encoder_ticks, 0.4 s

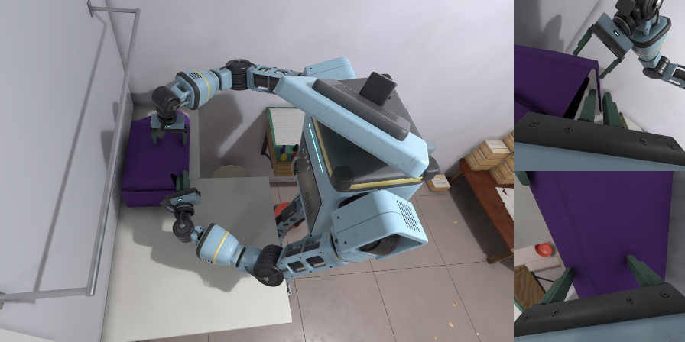R joints 77 39 -67 82 -109 95 -51, 536 -270 202, 4 0 -100, 100 -1 4, 96. L joints 43 0 -37 59 -63 57 -69, 488 -122 184, 4 -100 7, -89 0 45, 14. Torso joints 512. Base. Camera 419 498 1139, -18 -54 -82, -98 12 13
2928,2488,1287,2979,803,3127,1469,96,2532,2052,1622,2724,1329,2694,1261,14,512,0,0,2048

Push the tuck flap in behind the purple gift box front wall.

2926,2490,1288,2982,800,3121,1470,95,2520,2087,1627,2763,1335,2703,1278,17,512,0,0,2048
